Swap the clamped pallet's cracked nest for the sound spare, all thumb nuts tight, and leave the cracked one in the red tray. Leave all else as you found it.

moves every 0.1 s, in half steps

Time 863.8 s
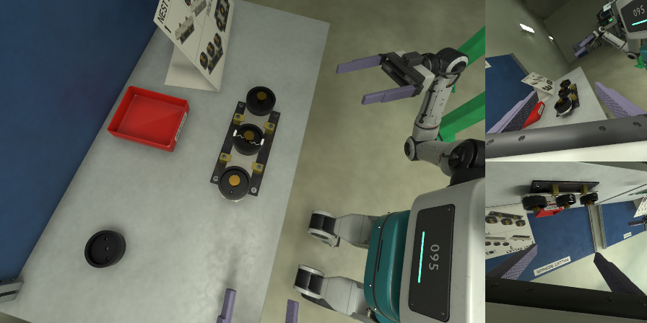C571 R571628347403507478519465408128e659687329 L514631227519507598589540479128e554676141

hold
R500496500 L500494500
R500482500e500482500 L500482500e500482500
R500466500e499464498 L500466500e500466500
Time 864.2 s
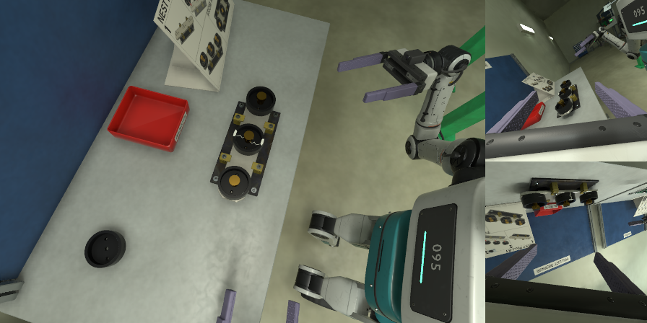C571 R571625347403507478519465408128e659686330 L514628227519507598589540479128e554674141

R500454500e500456503 L500454500e500456500
R500450500e500454507 L500450500e496454498
R500454500e501456504 L500454500e497456500
R500458500e501458502 L500458500e498460501
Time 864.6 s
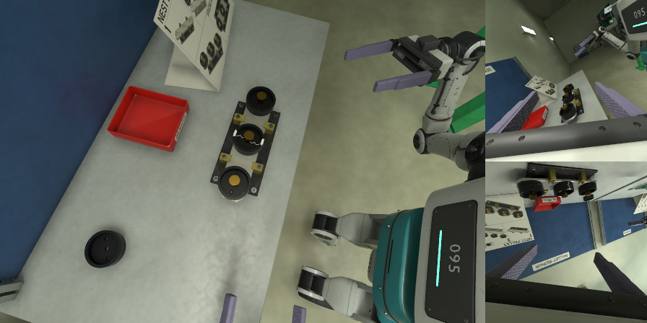C571 R571615347403507478519465408128e659676331 L514618227519507598589540479128e553664140

R500462500e500460500 L500460500e500462500
R500464500e500464497 L500464500e502462499
R500472500e499468488 L500474500e507468500
Re499482488 L500488500e507482502
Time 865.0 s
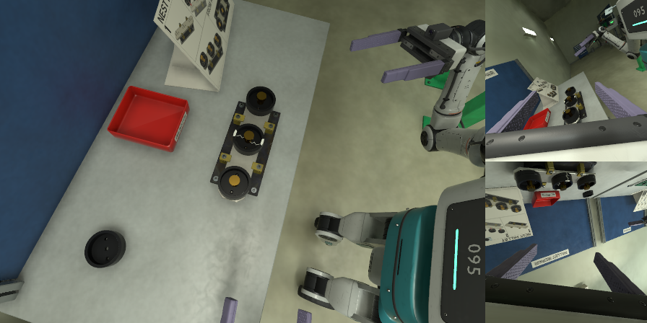C571 R571608347403507478519465408128e659667330 L514611227519507598589540479128e554656140

hold
hold
hold
hold
B500500499
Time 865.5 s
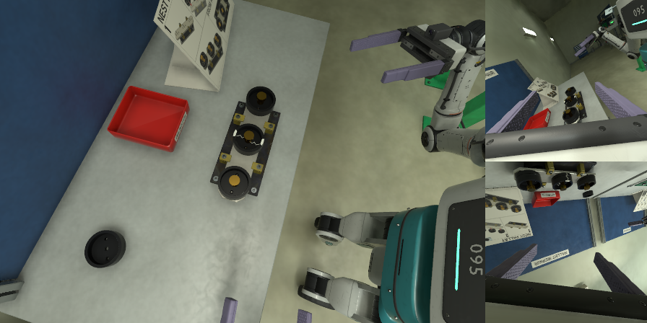C571 R571608347403507478519465408128e659667329 L514611227519507598589540479128e554655141

B504500491
B511500475
R500500503 B519499458
R500502503 L498502504 B525499445
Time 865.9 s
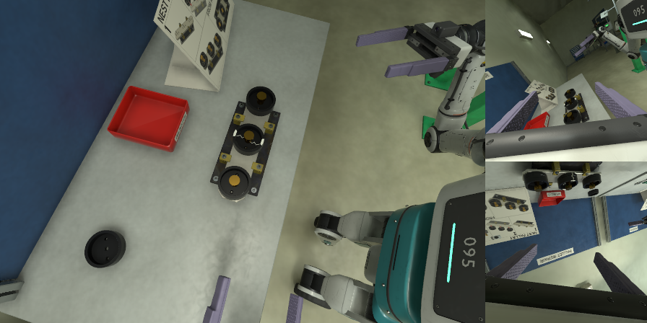C571 R574608351402507483514465407128e662667328 L511611233524507597588541475128e544655148

B528499438
R500500500 L500500503 B528498436
B527498439
B523499447
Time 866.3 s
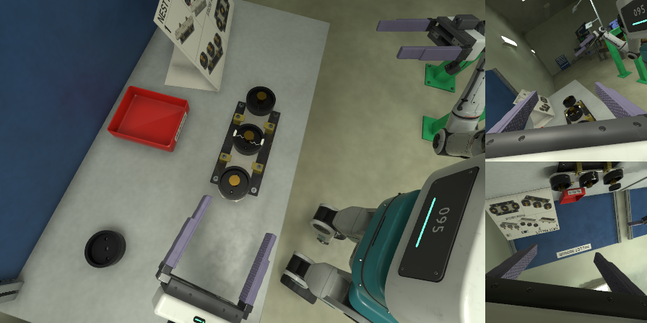C571 R589608366400507504494465406128e669667325 L502611265545507589581540457128e518655171

B517499460
B510499477
L502498496
R499498498
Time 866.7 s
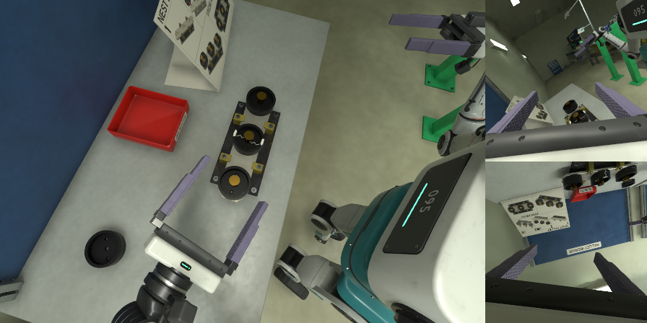C571 R595608371401507512486465407128e671667323 L500611277552507585577540450128e508655182

L499500496
hold
hold
hold
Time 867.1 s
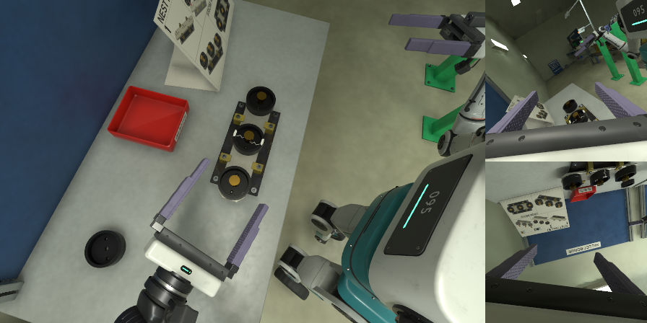C571 R594608370401507512487465407128e671667324 L500611276551507586577540450128e509655181

R490504493502496496500 L497504500499494498500
R475512486507490492500 L492508499495488496500
R458520477512482486500 L486516498490480493500
R444526469516476481500 L480522500484472489500
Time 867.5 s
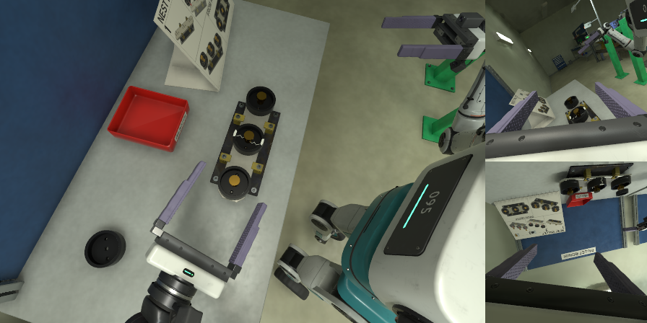C571 R589610367401512504492471405128e672665327 L498613276544509589582536456128e511656178

R435530464516472478500 L476524498483466488500
R431532462518470477500 L475526496483466488500
R431532462519470478500 L476526495483466488500
R432532463519470478500 L476526495483464488500
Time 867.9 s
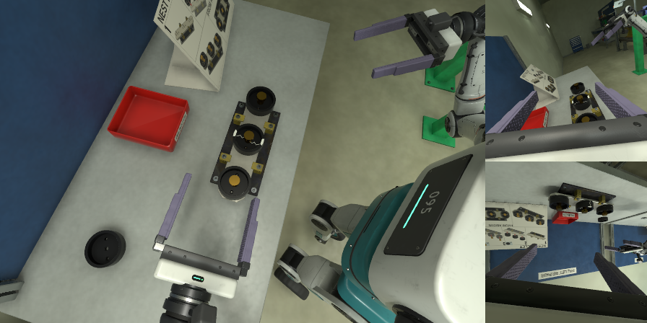C571 R574617359406530485510484402128e673656340 L493618275520519596594523476128e517655167

R434534462519470476500 L476526495483464488500
R435532464518470477500 L475528494483466488500
R439530466517472480500 L477526492483468488500
R444528469516476481500e465428564 L480524493484470489500
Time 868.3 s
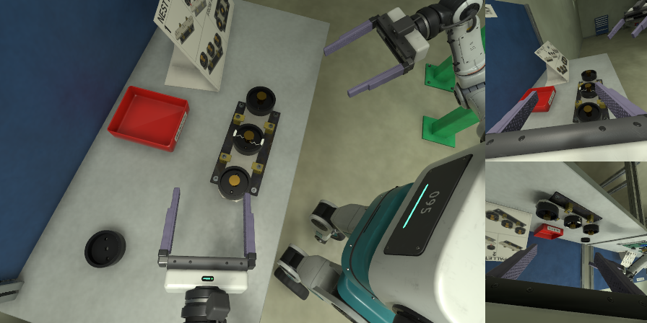C571 R561624351416547471529492404128e671640357 L488624274499529596599513497128e520651159

R447528473516478481500e438456554 L480524493484472489500e498484487
R446526475515476484500e405490544 L480524493486470488500e493484490
R444526472516476481484e388500534 L480524493486470488500e487478490
R442528469518478477500e379492529 L481526492483468488500e478472494
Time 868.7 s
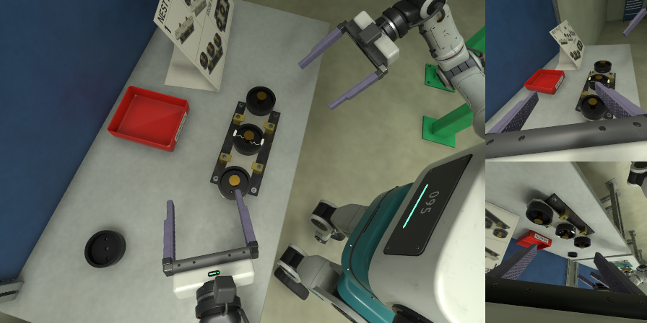C571 R549630345431562463545498411128e651634367 L484629272481540589598505519128e518647156

R442530469521480474470 L479528488483466488500
R443532471522486473500 L479528488483466488500
R445530474522492473484 L479528488482466486500
R446530475522494473500 L480528487482464486500
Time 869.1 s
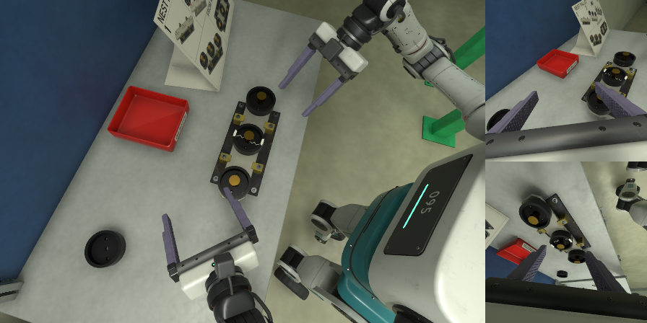C571 R535638338453582468558501418083e625629369 L478636270462556574589500546128e511639158

R445530474522494473486e396454488 L479526486483464488500
R447528473521494472500e408438487 L481524484483466488500
R448528474521496472485e410428480 L486524488486472488500
R449528476524494472500e412430469 L490518493488480491500
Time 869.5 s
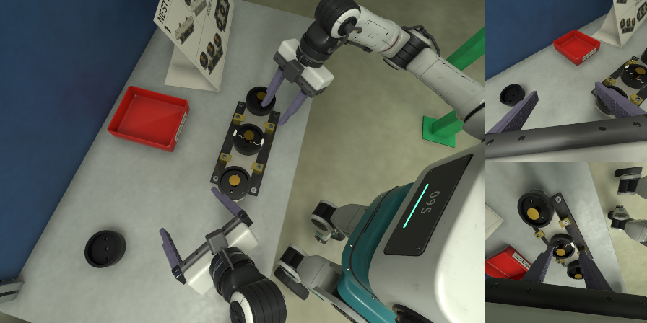C571 R523645332475595481561500421053e603616366 L474642267451568555574499567128e502637167

R449526476522494473493e412436456 L494510495494486495500
R449524476521494474500e412440443 L498504497
R454522479519496478500e423448441
R466516485514496485500e446466448
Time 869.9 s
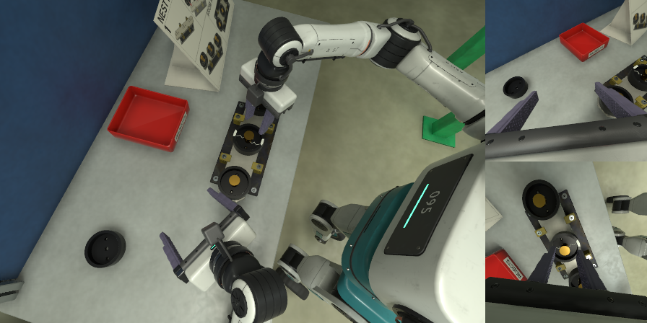C571 R512651327496600496565500424046e583603354 L473643266449570550570500572128e500637171

R480510490508498491500
R491504494
R498502497
hold
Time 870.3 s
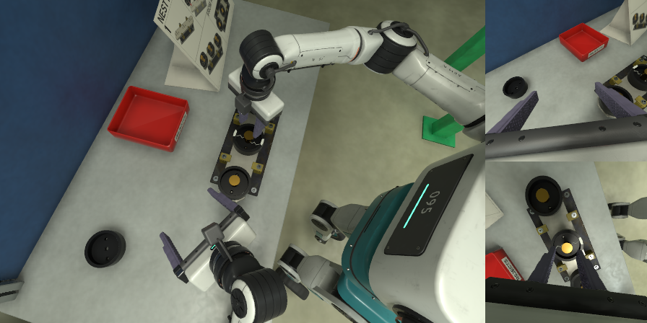C571 R509652326500600500566500425046e579601349 L473643266449570550570500572128e500637171

hold
R499502498500514500500e504492502
R499506498500532500500e500486500
R500510500500556500500
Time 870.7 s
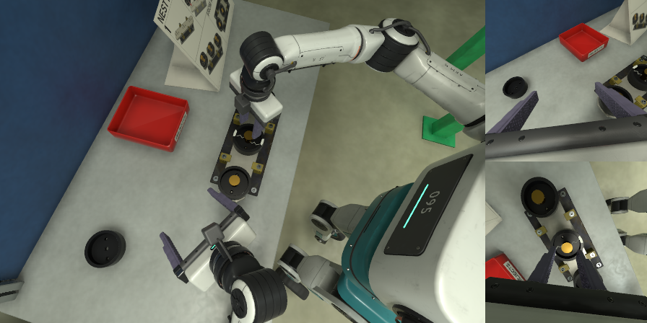C571 R509653326500600500556500417046e579599349 L473643266449570550570500572128e500638171

R497514500500578500500
R499518498500590500500
R499520498500594500500
R499518498500596500500
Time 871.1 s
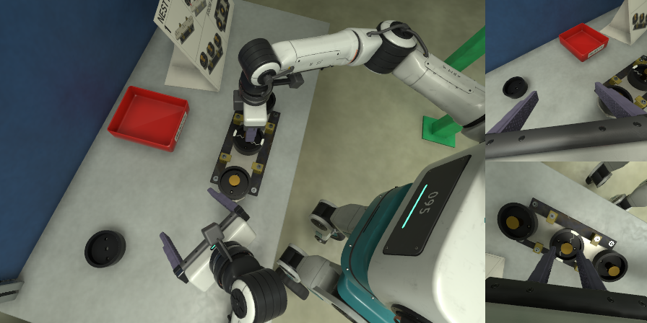C571 R509656325500600500494500400046e579601349 L473643266449570550570500572128e500638171

R499518498501596502500
R499520498501596502500
R499520498500596500500
R500520500500596500500
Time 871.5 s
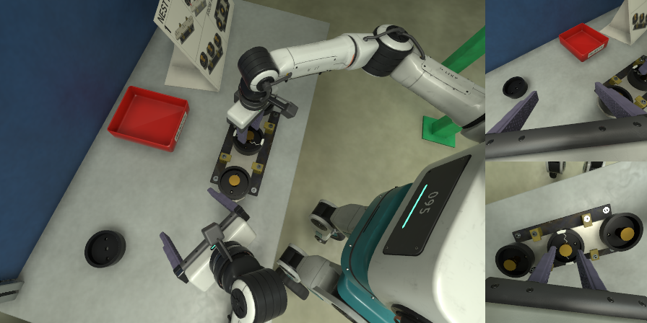C571 R509661325500600500428500430046e579604349 L473643266449570550570500572128e500638171

R500520500500596500500
R500520500500592500500
R500518500500586500500
R500514500501564502500
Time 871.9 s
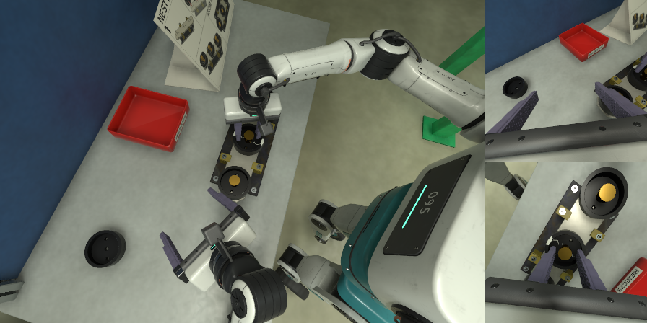C571 R509665325500600500400500493046e579607349 L473643266449570550570500572128e500638171

R500508500501540502500
R500504500500520500500
hold
hold
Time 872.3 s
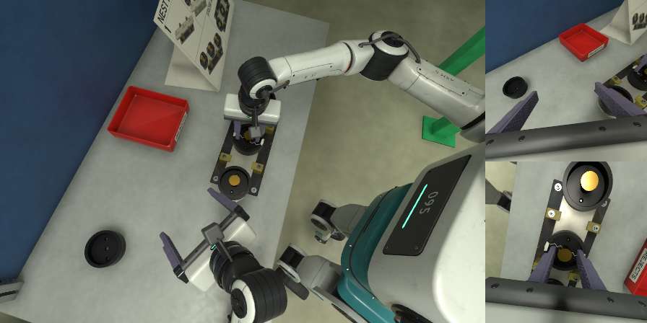C571 R508666325500600500401500513046e579607350 L473643266449570550570500572128e500638171

R500500500500500500500
hold
R500500500500500500490
R502498499
R504498499500500500473
hold
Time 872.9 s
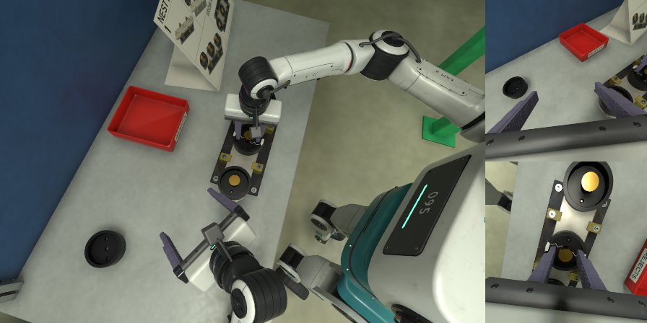C571 R509666325500600500401500513036e579607350 L473643266449570550570500572128e500638171

hold
hold
R497500500500492500500
R497500500500450500500
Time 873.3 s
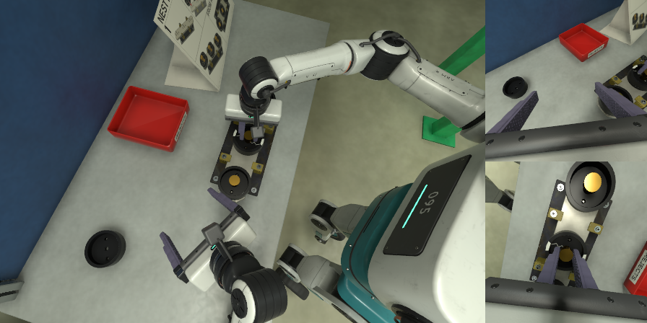C571 R509666325500600500400500505029e580607350 L474643266449570550570500572128e500638171

R498500501500408500500
R498500501500388500500
R498500501500384500500
R498500501499384498500
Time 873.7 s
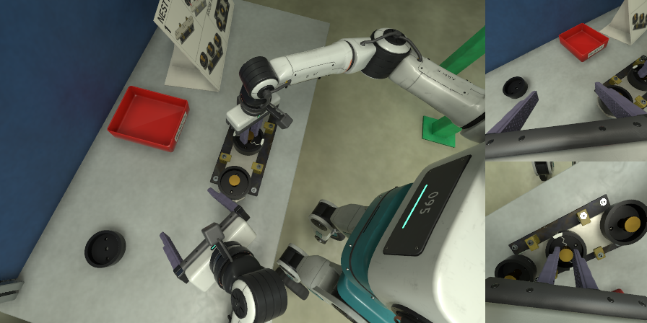C571 R509666325500600500429500429029e580606350 L473643266449570550570500572128e500638171

R500500500499384498500
R498500501500384500500
R498500501500386500500
R498500501500386500500
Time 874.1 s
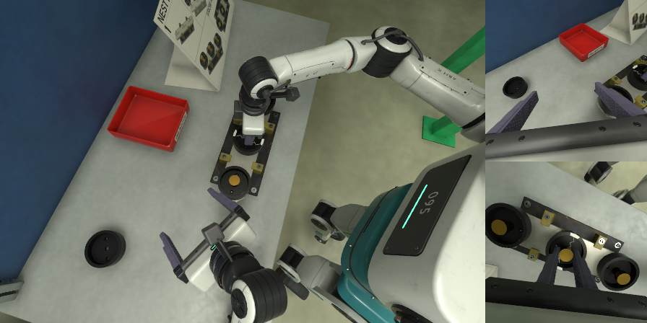C571 R509666325500600500509500400029e580605350 L473643266449570550570500572128e500638171

R498500501500386500500
R498500501500386500500
R498500501500386500500
R498500501500386500500
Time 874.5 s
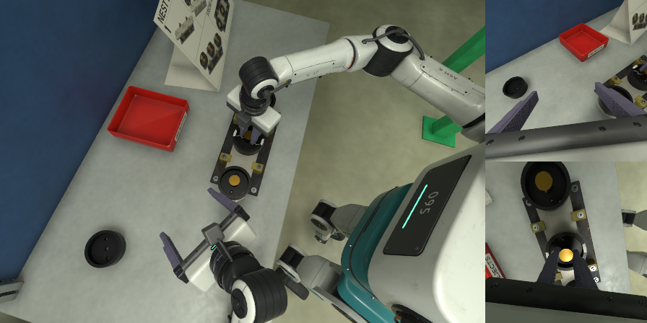C571 R509666325500600500583500444029e580604350 L473643266449570550570500572128e500638171

R498500501499384498500
R498500501499384498500
R498500501499386498500
R498500501500386500500
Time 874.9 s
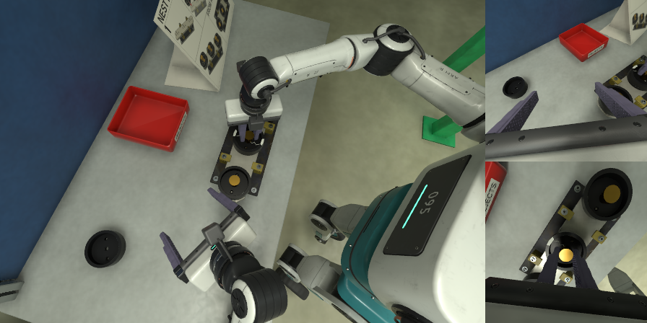C571 R509666325500600500596500528029e580604350 L474643266449570550570500572128e500638171

R498500501500386500500
R498500501500386500500
R498500501500386500500
R498500501500386500500
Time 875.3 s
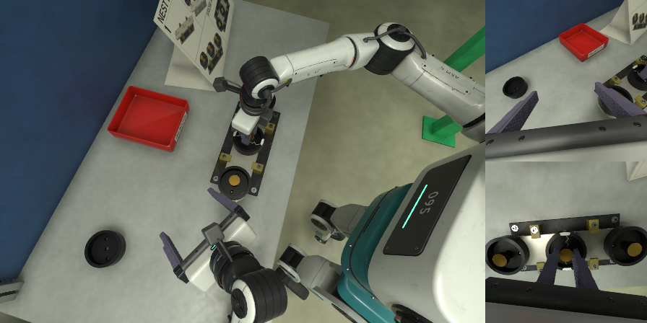C571 R509666325500600500550500587029e580603351 L473643266449570550570500572128e500638171

R498500501500392500510
R498500501502432499500
R498500501502474499500
hold
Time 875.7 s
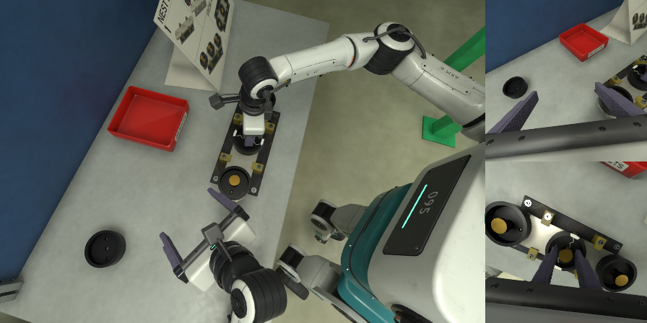C571 R509666325500600500498500600039e580603350 L473643266449570550570500572128e500638171

hold
hold
hold
R499500498500550500500
R499500498500598500500
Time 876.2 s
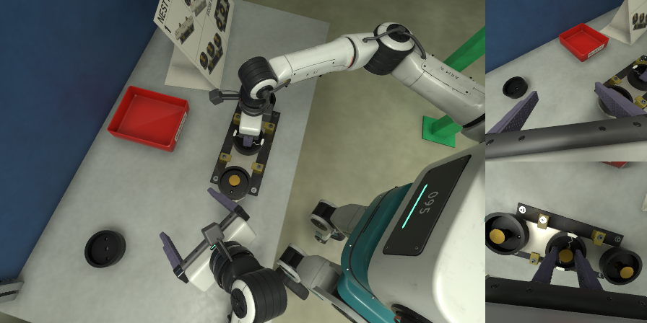C571 R509666325500600500524499597039e579603350 L473643266449570550570500572128e500638171

R500502500500614500500
R500502500498616501500
R500500500500616500500
R500498500500614500500
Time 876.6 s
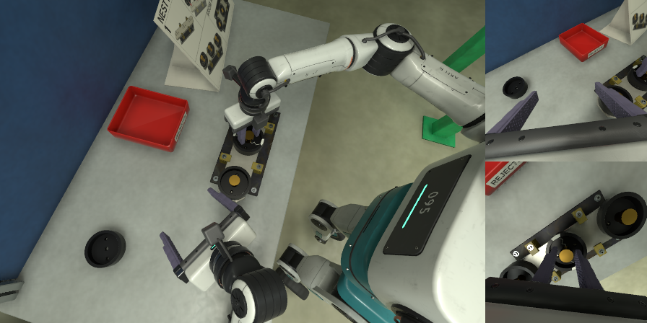C571 R509666325501600500590499543039e579603350 L473643266449570550570500572128e500638171

R500500500501614502500
R500500500501616502500
R500500500500616500500
R500500500500616500500
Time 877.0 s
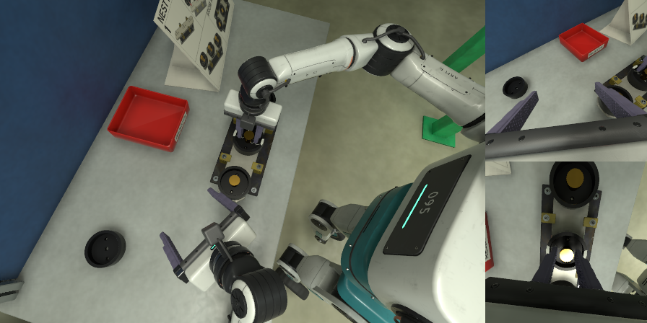C571 R509666325500600500590500457039e579603350 L473643266449570550570500572128e500638171

R500500500500616500500e503510500
R500500500501614502500
R500502500500614500500
R500500500500616500500
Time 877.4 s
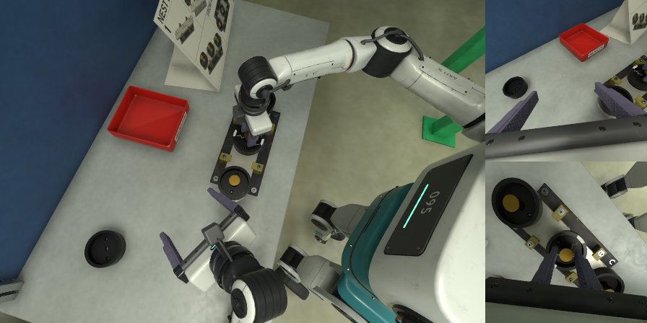C571 R509666325500600500524499403039e579605350 L473643266449570550570500572128e500637171

R500500500500616500500
R500500500501614502500
R501500502503616500500
R500500500500616500500
